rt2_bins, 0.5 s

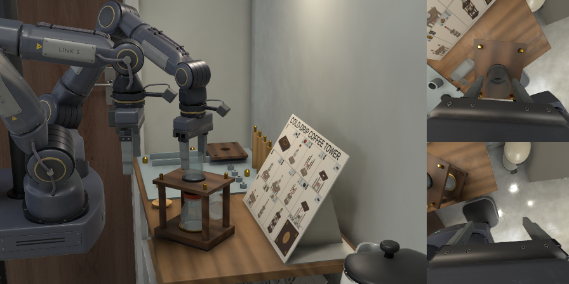R 241 -336 293, 0 0 -100, -20 -98 0, 110. L 409 -122 210, 0 0 -100, -70 -71 0, 63. Base. Camera 172 -1631 712, 18 94 -28, 98 -19 -1

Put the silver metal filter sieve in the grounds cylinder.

0 128 128 128 128 128 128 0 128 134 172 128 128 128 126 128 128 128
